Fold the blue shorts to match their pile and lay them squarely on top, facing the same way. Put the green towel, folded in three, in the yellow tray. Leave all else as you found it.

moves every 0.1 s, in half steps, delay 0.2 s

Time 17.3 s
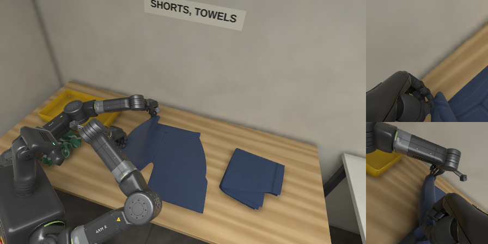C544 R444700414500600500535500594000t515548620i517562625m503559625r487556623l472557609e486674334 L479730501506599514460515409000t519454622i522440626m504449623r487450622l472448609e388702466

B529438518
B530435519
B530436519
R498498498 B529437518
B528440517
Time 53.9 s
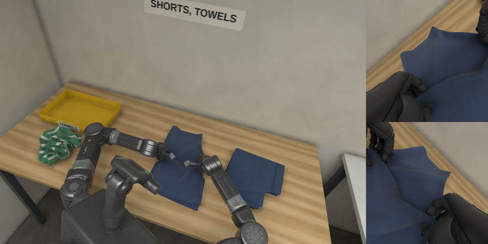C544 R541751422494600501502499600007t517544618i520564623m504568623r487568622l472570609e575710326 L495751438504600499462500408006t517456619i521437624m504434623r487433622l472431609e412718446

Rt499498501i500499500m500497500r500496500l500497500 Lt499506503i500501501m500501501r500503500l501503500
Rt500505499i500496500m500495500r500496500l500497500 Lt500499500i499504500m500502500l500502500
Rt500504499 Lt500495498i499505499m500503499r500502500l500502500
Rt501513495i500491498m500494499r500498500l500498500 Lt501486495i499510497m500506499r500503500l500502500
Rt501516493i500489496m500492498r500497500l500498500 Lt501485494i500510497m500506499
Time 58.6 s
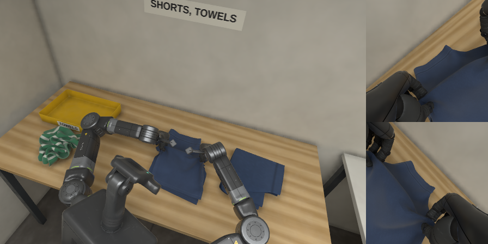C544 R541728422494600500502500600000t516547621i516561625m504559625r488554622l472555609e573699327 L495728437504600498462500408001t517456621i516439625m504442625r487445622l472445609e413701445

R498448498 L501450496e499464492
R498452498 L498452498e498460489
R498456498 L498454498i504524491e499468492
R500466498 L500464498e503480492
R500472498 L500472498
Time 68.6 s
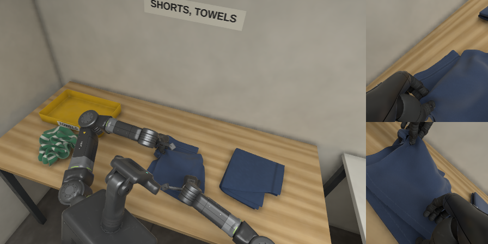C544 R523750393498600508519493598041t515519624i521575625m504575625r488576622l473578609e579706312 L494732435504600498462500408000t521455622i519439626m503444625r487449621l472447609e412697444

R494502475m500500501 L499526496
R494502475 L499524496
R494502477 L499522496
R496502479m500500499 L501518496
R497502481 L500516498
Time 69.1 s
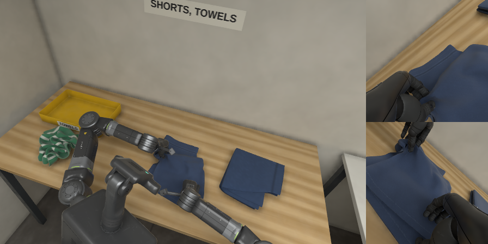C544 R522750387498600508519493598041t515519625i521575625m504575626r488576622l473578609e580705308 L494739434504600498462500408000t521455622i519439626m503444625r487449621l472447609e411699445

R497502485 L500512498
Rt500496500 L498506498
hold
hold
L500498498 B498499500
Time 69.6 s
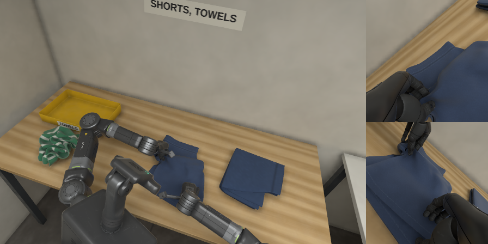C544 R521750384498600508520493598041t515519624i521575625m504575625r488576622l473578609e580705307 L494743434504600498462500408000t521455622i519439626m503444625r487449621l472447609e411701445

R499502496 B489495500
B475488500
B463482500
Rm500500501 B458480500
B464483500
B478490500
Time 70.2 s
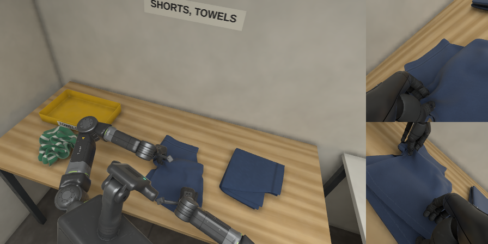C544 R519750375498600507519494598041t515519624i521575625m504575625r488576622l473578609e578705297 L492743425504600498462499408000t521455622i519439626m503444625r487449621l472447609e409701436

hold
Rt499499500m500500499
hold
R500502498t500507500i500499500m500498500r500495500l500496500
Rt501516499i500495500m500496500r500494500l500494500
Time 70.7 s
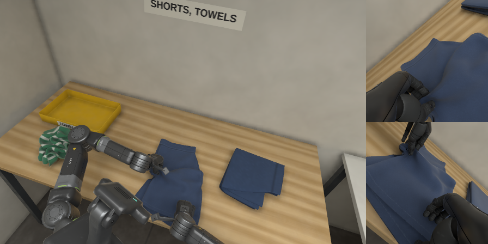C544 R516750363498600507519493598047t515513625i521575625m504575625r488576622l473578609e575705286 L489743413504600498462500408000t521455622i519439626m503444625r487449621l472447609e406702425

Rt502524496i500490499m500494499
Rt502522495i500489498m500494498r500496500l500496500
Rt501511498i500493499m500494500r500495500l500495500
Rt500500501i500498500r500495500l500494500
Rt499495502r500495500l500495500
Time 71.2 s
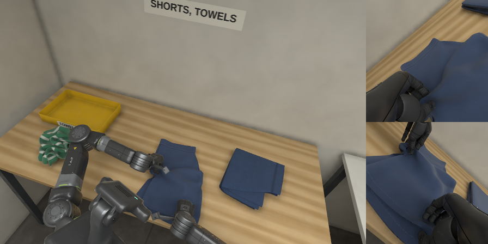C544 R516751364498600507519493598016t517536621i521565624m504569624r488568622l472571609e575705286 L489743414504600498462500408000t521455622i519439626m503444625r487449621l472447609e406702425

R498498498i500499500m500497500r500495500l500495500
Rt499497501i500500501
Rt499497501
Rm500498500r500498500l500498500
Rm500498500
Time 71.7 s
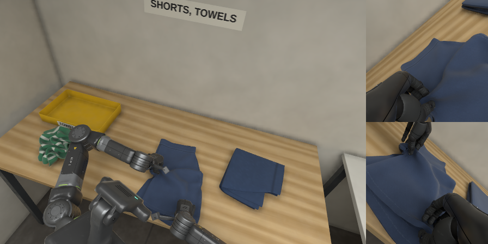C544 R516750363498600508519493598018t515531623i521564625m504565625r488560622l472562609e575705286 L489743413504600498462500408000t521455622i519439626m503444625r487449621l472447609e406701425

R500500498498500500500t500498501m500498500
R500496500487502502500t500497501i500501500m500499500r500501500l500502500
R500494502473502503500t500497501i500502500m500501500r500505500l500505500
R501492504467502504500t500494500i500506500m500506500r500510500l500509500
R499490504467502504500t500498500i500502500m500503500r500506500l500506500
R500490502471502503500t500495500i500506500m500506500r500507500l500507500
R500492502475502502500t500498500r500503500l500503500
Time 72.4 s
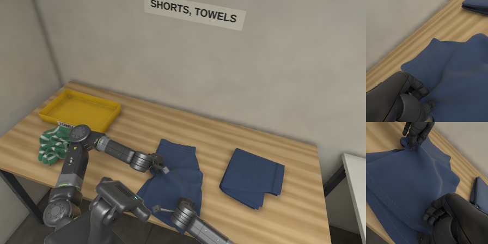C544 R516750363496600492520508598024t515527624i521566625m504566625r488565622l472567610e573702291 L489743413504600498462500408000t521455622i519439626m503444625r487449621l472447609e406701425

R500494500482502501500t500496500i500505500m500504500r500504500l500504500
R498496500487502502500i500502500
R498496498494500501500
R497498495
R495498493
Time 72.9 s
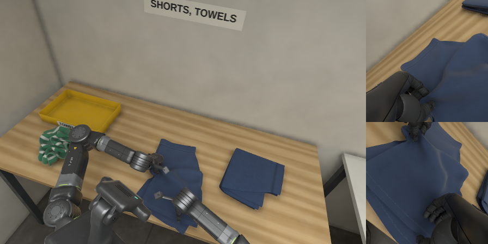C544 R516748363494596472522529593035t515522624i521573625m504572625r487572622l472574610e571699298 L489743413504600498462500408000t521455622i519439626m503444625r487449621l472447609e406701425

R494498491
R492498490
R492500488i500499500
R490498488
R488498486
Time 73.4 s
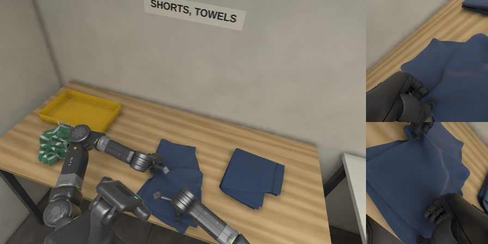C544 R515748362494596471521529593036t515521624i521573625m504573625r487573622l472574610e571699298 L489743413504600498462500408000t521455622i519439626m503444625r487449621l472447609e406701425

R484498485
R484498485
R485498483e498492500
R483498483
R483498483
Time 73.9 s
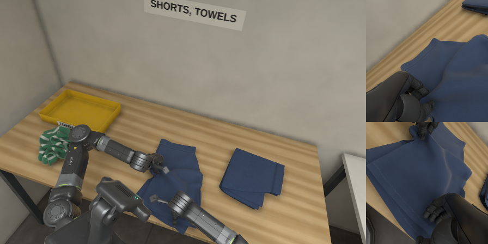C544 R511748358494596471521529593036t515521624i521572625m504573625r487573622l472574610e570697298 L489743413504600498462500408000t521455622i519439626m503444625r487449621l472447609e406701425

R483500481
R488498488
R495498493
R498498498
hold
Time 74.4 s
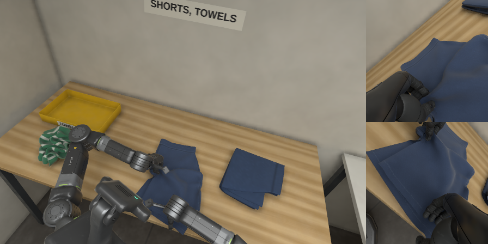C544 R508748355494596471521529593036t515521624i521572625m504573625r487573622l472574610e570696299 L489743413504600498462500408000t521455622i519439626m503444625r487449621l472447609e406701425

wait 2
R502484502506500499500
R507470507513500498500
R512470514513500496500
R515480519509500497500
R523490531
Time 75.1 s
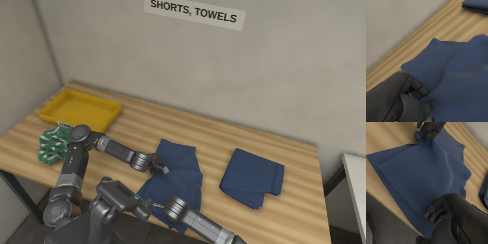C544 R508745356494597475521525594036t515521624i521572625m504573625r487573622l472574610e570696297 L489743413504600498462500408000t521455622i519439626m503444625r487449621l472447609e406701425

R531496542
R537500551
R537498551e498504510
R531498542
R521498530
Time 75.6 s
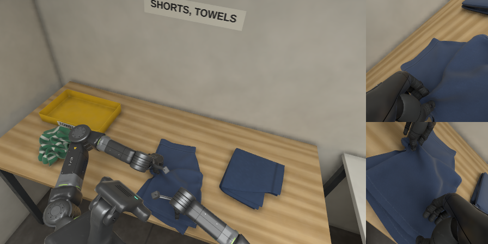C544 R515743365495598479522522595036t515521624i521572625m504573625r487573622l472574610e570697298 L489743413504600498462500408000t521455622i519439626m503444625r487449621l472447609e406701425

R511506518
R504514509
R501524504
R500528502
R500520500
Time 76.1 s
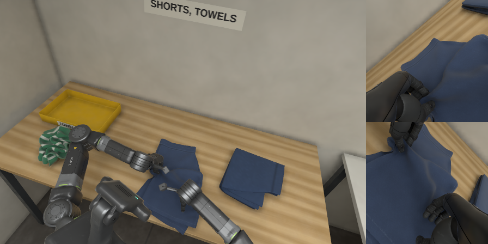C544 R521745373495598479521522595036t515521624i521572625m504573625r487573622l472574610e570698300 L489743413504600498462500408000t521455622i519439626m503444625r487449621l472447609e406701425

hold
R495498493
R492498488
R490498486
R487498483i500501500
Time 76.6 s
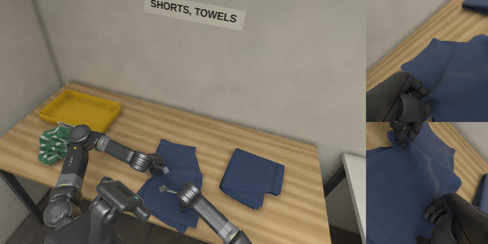C544 R520749373495598479522522595036t515521624i521572625m504573625r487573622l472574610e570700300 L489743413504600498462500408000t521455622i519439626m503444625r487449621l472447609e406702425

R485498483i500501501m500499501
R485498481i500500501
R485498481
R484500479
R484500479
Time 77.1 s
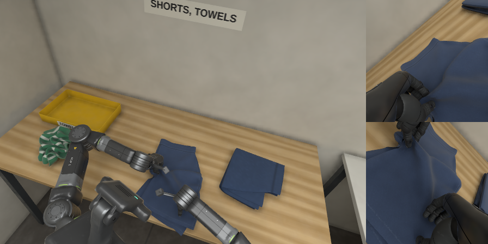C544 R517749370495598479522521595037t515521624i521574626m504573626r487573622l472574610e570700300 L489743413504600498462500408000t521455622i519439626m503444625r487449621l472447609e406702425

R485500481i500498499m500500499e498494500
R485500483e498492500
R487500483
R488498486i500499500
R492498488
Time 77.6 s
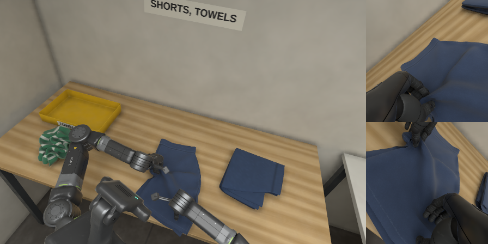C544 R513749365495598479522521595036t515521624i521572625m504572625r487573622l472574610e570698299 L489743413504600498462500408000t521455622i519439626m503444625r487449621l472447609e406701425

R494498491
hold
hold
Ri500499500
R500498500t500499500i501500500m500501500r500501500l500501500
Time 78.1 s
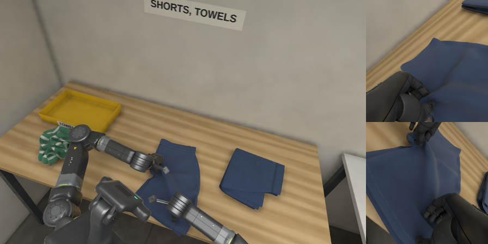C544 R512749363495598479522522595036t515521624i521572625m504572625r487573622l472574610e570698299 L489743413504600498462500408000t521455622i519439626m503444625r487449621l472447609e406701425

R502488500
R504476503t500498500i500502500m500503500r500502500l500503500 L498498500500500498500
R505466505t500498500i499503500m500502500r500502500 L498496500499500496500
R505464507t500497500i499503500m500502500r500503500l500503500
R508466512t500497500i500503500m500502500 L498498500499500496500
R509468516m500502500r500502500l500502500 L498498500499502496500
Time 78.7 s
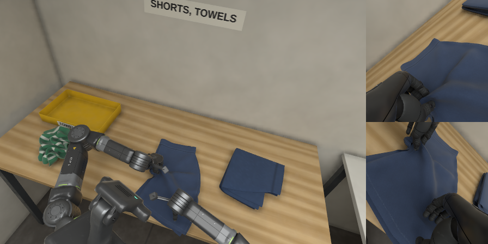C544 R513744364495598479522522595040t515519624i521574625m504575625r487575622l472577610e570696299 L489743414505600498462500408000t521455622i519439626m503444625r487449621l472447609e405702425

R512472523502500500500t500495500i500505500m500505500r500505500l500505500 L498498500497502493500
R515478529506498501500t500498500i500502500m500502500r500503500l500502500
R520482538511496504500t500493500i500507500m500507500r500507500l501505500 L496498499497500493500
R522484547515496505500t500498500i500502500m500502500r500502500l501502500 L498498500497500493500
R523486551518494503500t500493500i500507500m500507500r500506500l500507499e502510500 L496498499497502493500
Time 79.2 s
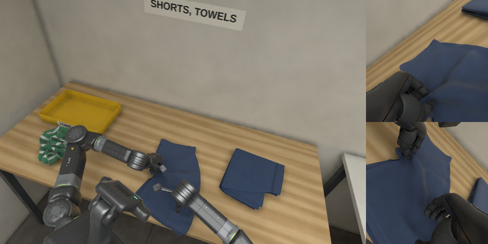C544 R517737372494598483520518596052t515514624i521580625m504580625r487581622l472583610e569695299 L489743414510599495461500408000t521455622i519439626m503444625r487449621l472447609e402703425

R523488553518494503500t500498500i500502500m500502500r500501500l500502500e502510502 L498498500499502494500
R521492551516494503500t500493500i500506500m500506500r500506500l501503500 L496498499499502494500
R518496546512496500500t500498500i500502500m500502500r500502500l500501500 L498498500497500495500
R513502539510496500500t500493500i500507500m500507500r500507500l500506498 L498496500497500495500
R510506534508498499500t500498500i500502500m500502500r500502500l500503499 L498496500497500493500
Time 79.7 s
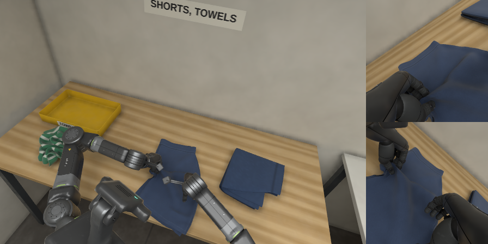C544 R522735385492600495515507599065t515507624i521587626m504587625r487587622l473589609e570697300 L488743414515599494459500409000t521455622i519439626m503444625r487449621l472447609e398705425

R507514530506498499500t500493500i500506500m500507500r500507500l500506498 L496498499499502494500
R503516527505498497500t500497500i500502500m500502500r500503500l500502499 L498498500499502496500
R502520523t500493500i500507500m500507500r500507500l500506497 L498498498499500496500
R501520518502500498500t501497500i500503500m500503500r500503499l500503499 L498498498499500496500
R501518514t501493500i500507500m500507500r500507499l499507497 L498498498499500496500
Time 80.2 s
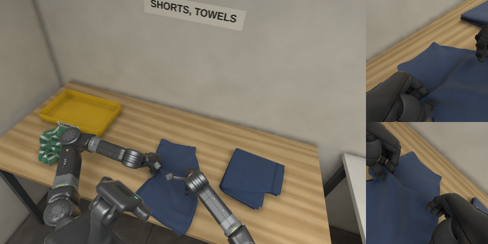C544 R524739394494600500513501599081t514499624i521595626m504595625r487595622l473593608e568701305 L488743414520598491459500409000t521455622i519439626m503444625r487449621l472447609e395706424

R500514512i500505500m500506500l499507497
R499508506
Rt500499500
hold
hold
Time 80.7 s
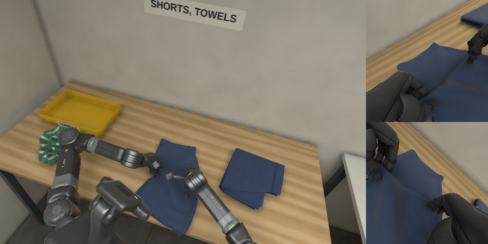C544 R524742397494600500513501599096t515492624i521602625m504603625r487602621l472601604e568703307 L488743414522597491459500409000t521455622i519439626m503444625r487449621l472447609e394707424

R500504498
R500512500
R502520500
R500522500e502508498
R500524500
R500522500
R500522500
